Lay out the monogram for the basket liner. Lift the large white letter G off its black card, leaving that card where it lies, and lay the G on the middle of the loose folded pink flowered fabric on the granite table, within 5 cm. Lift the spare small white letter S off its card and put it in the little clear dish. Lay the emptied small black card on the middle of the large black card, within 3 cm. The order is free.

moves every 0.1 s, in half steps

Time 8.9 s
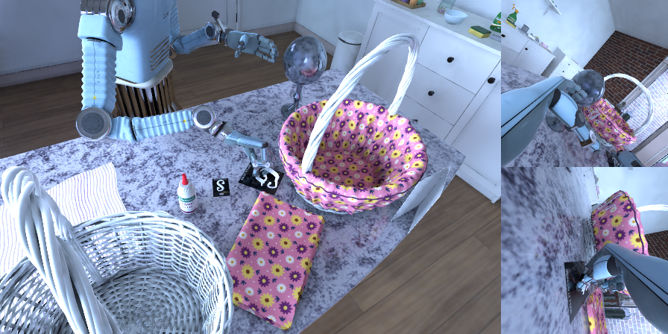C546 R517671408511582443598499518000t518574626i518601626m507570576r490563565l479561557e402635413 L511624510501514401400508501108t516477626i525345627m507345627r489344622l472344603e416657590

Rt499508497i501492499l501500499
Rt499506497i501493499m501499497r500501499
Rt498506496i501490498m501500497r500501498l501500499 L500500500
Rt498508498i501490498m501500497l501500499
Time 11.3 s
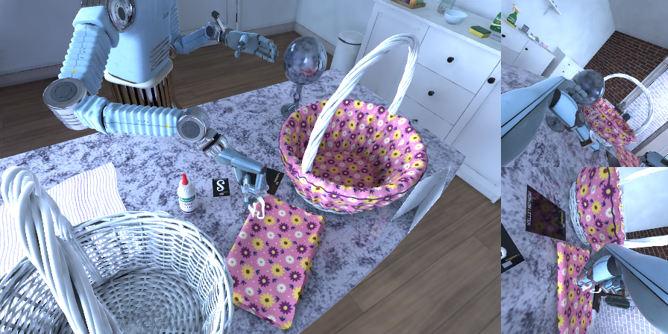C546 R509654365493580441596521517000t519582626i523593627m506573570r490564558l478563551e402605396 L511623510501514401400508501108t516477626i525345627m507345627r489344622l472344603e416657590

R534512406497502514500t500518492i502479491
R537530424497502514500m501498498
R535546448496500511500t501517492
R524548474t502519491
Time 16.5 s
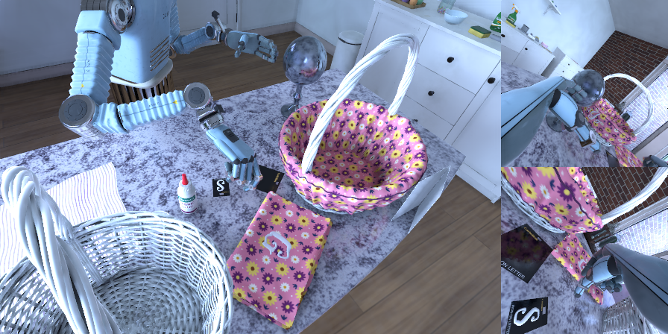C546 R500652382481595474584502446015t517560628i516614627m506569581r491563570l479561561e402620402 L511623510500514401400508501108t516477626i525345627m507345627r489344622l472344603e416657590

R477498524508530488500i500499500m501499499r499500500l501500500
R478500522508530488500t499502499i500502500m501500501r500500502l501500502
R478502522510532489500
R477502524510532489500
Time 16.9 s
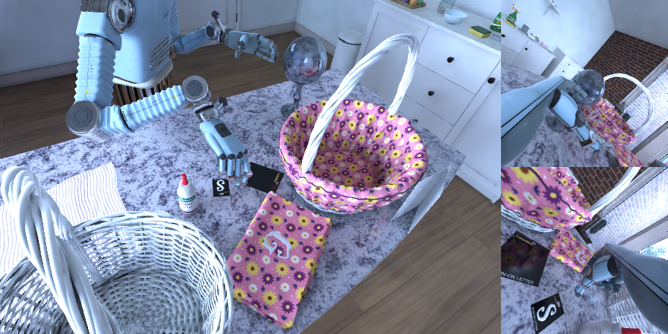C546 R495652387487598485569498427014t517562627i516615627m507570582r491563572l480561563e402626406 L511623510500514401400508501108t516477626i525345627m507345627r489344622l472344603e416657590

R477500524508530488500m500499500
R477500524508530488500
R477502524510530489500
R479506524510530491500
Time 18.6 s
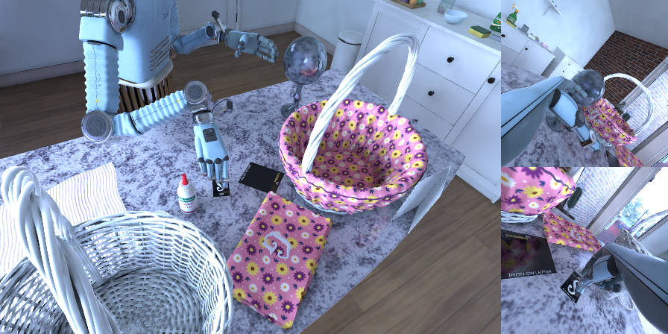C546 R487666396500600500535500406014t517562627i516616627m507570582r491563572l480561563e401641419 L511623510500514401400508501108t516477626i525345627m507345627r489344622l472344603e416657590

R500530500e490502505
R499520502
R497514501
R500508500
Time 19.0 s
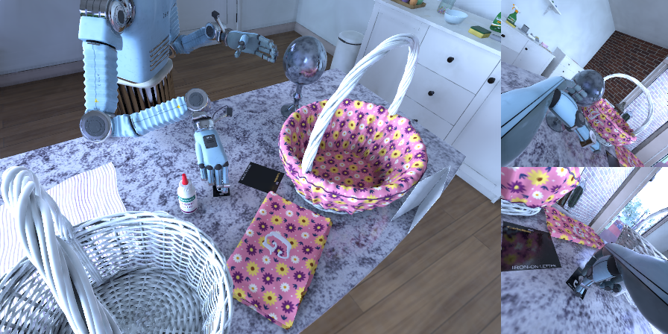C546 R487670396500600499535499406014t517562627i516615627m507570582r491563572l480561563e399642420 L511623510500514401400508501108t516477626i525345627m507345627r489344622l472344603e416656590

hold
hold
Rt499505499i500495500
hold
Rt499505499
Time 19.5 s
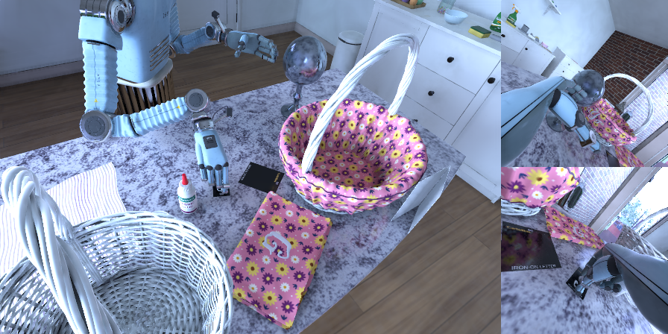C546 R487671396501600499535499406010t517565627i516613627m507570581r491563572l480561563e399642420 L511624510500514401400508501108t516477626i525345627m507345627r489344622l472344603e416656590

Rt499505502i500495501
Rt499505501i501496500
Rt499504499i501495500m500499497r500500497l500500498
Rt499504497i501494499m501499496r500500496l500500497
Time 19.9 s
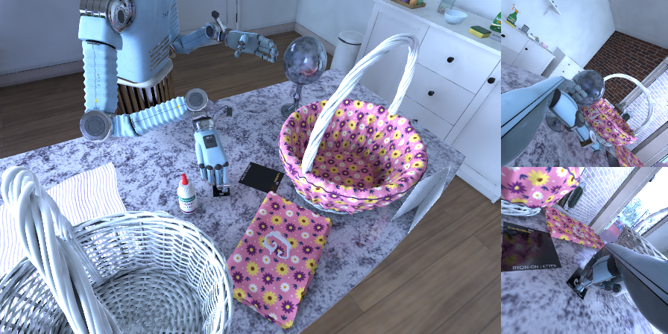C546 R487670396500600499535499406003t517569628i517609627m507569582r491563571l479561562e399642420 L511623510501514401400508501108t516477626i525345627m507345627r489344622l472344603e416656590

Rt499503498i500496500
Rt499504500m500499497l501500498
Rm500499497
Rt499504501i500497500
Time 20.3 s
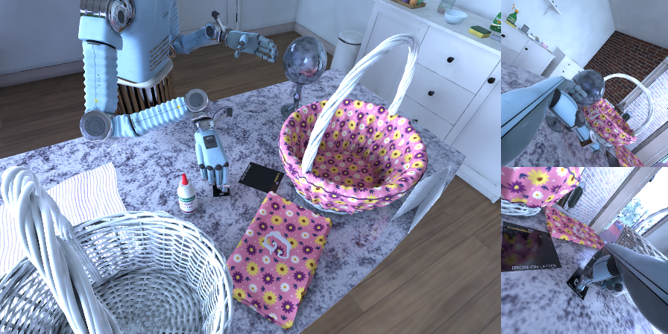C546 R487671396500600499535499406000t517571627i517607626m507568580r491563568l479561559e399642420 L511623510501514401400508501108t516477626i525345627m507345627r489344622l472344603e416656590

hold
Rm501501497
Rt498502498i501493500m501501497r499500499
Rt498505498i501492500
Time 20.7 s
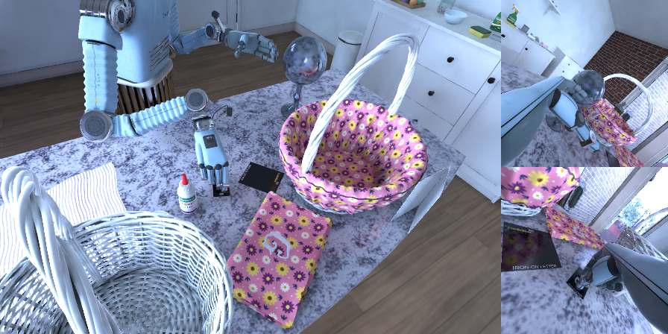C546 R487670396500600500535500406000t519576627i517604627m506566580r491563568l480561559e399642420 L511623510501514401400508501108t516477626i525345627m507345627r489344622l472344603e416656590

Rt498505498m501501497r500500498l500500499
Ri501494499
Rt497503499l501500499
Rt497502499i500497500l501500499
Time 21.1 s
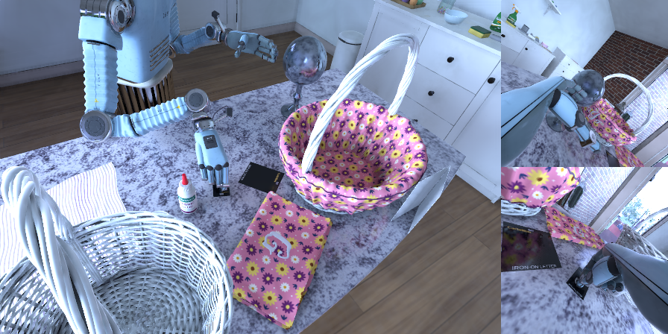C546 R487671396500600499535499406000t519580626i518599626m506566580r491563566l479561558e399642420 L511623510501514401400508501108t516477626i525345627m507345627r489344622l472344603e416656590

Rt497501499i499499500l501500500
Rr499500500
Ri500498500m501501498
Rr499500501
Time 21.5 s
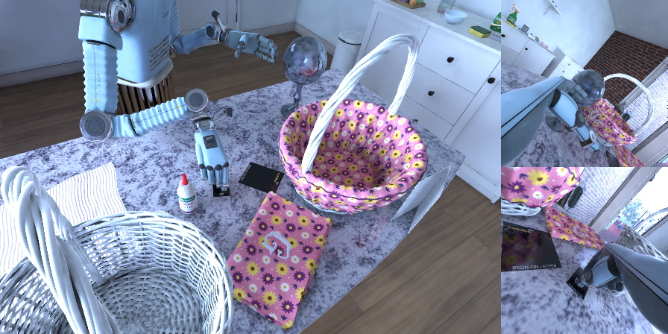C546 R487671396500600499535499406000t519580625i517599626m506566580r491563566l479561558e399642420 L511623510501514401400508501108t516477626i525345627m507345627r489344622l472344603e416656590

hold
hold
R497498501
R497492501
R500480500i500497500
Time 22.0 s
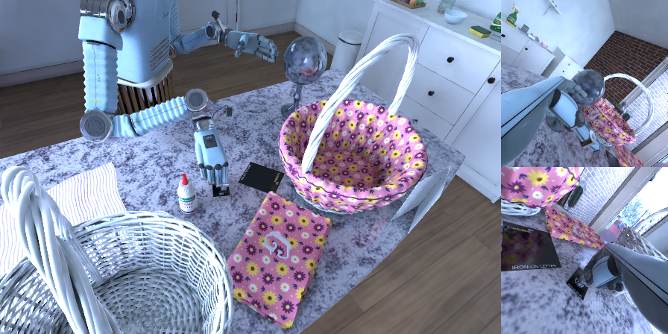C546 R486670396500600500535500406000t519580625i518600627m506566580r490563567l479561558e399642420 L511624510500514401400508501108t516477626i525345627m507345627r489344622l472344603e416656590

R500468500r500501499
R500456500t497502499i500496499m501500497r500501498l501500498
R500450500m501500496r500501497
R500466500t498503499i501495499m501499496r500500497l501501497
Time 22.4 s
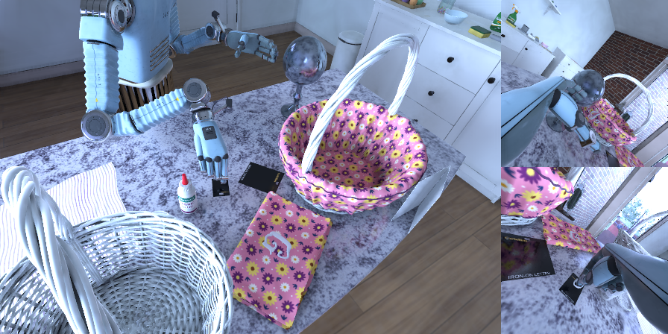C546 R486661396500600499535499406000t519581625i518598626m506566579r491563565l479561557e402640418 L511623510500514401400508501108t516477626i525345627m507345627r489344622l472344603e416656590

Rr500501497
Rt498504499i501495499
Rt497505499i500495499
R498494499499498502500i500494498m501499496r499500499l500500499
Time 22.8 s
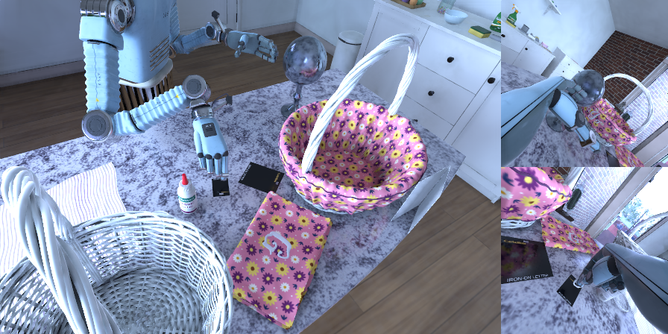C546 R486660396500600500535500406000t519581625i518596626m506566579r491564563l479562555e402640418 L511623510501514401400508501108t516477626i525345627m507345627r489344622l472344603e416656590

R492466493499488502500t498506498
R486434485499476504500t498509496i501491498m501499496r499500499e475462462
R478416478498470506500t498509496m501499496r500501499l501500499e465448454
R473412474498468506500t498509497i502490498e459444459
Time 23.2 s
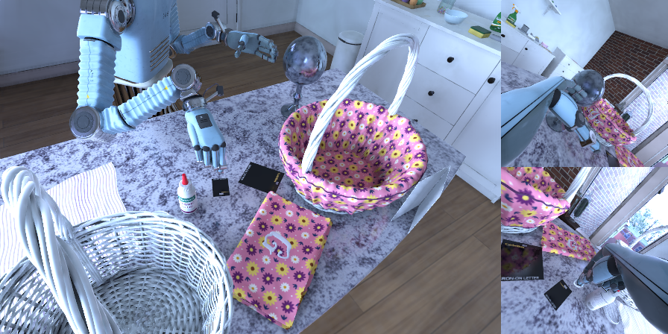C546 R483648393497600498549500413000t520583625i518596626m507566578r490563562l478562554e398633411 L511623510500514401400508501108t516477626i525345627m507345627r489344622l472344603e416656590

R467414467498466506500i502489497
R459418460497464508500t498510496i502489497
R451430451497466508500t498512495i502488497m500499496
R445446445498466506500i502488496
